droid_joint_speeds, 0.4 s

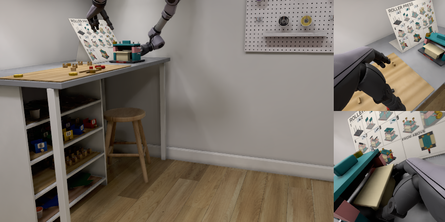R joints -12 22 53 120 -58 -59, 254 -242 834, 2 87 -49, 100 -2 0, 79, tips 15 0 124, 25 95 126, 5 95 125, -12 43 56, -28 40 50. L joints -55 15 135 38 -46 -7, 160 200 1010, -12 -41 -90, -98 22 3, 96, tips 15 10 124, 26 -104 125, 5 -104 126, -11 -40 66, -27 -38 59. Torso joints 774. Base. Camera -810 1622 998, 39 -89 -24, -92 -40 -1

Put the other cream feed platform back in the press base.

[0.00, 0.00, 0.00, 0.00, 0.00, 0.00, 0.13, 0.002, -0.015, -0.001, 0.000, 0.009, 0.000, 0.000, 0.012, -0.001, 0.000, 0.000, 0.000, 0.000, 0.000, 0.000, 0.00, 0.00, 0.00, 0.00, 0.00, 0.00, 0.00, 0.000, 0.000, 0.000, 0.000, 0.000, 0.000, 0.000, 0.000, 0.000, 0.000, 0.000, 0.000, 0.000, 0.000, 0.000, 0.000, 0.000, 0.000, 0.000]
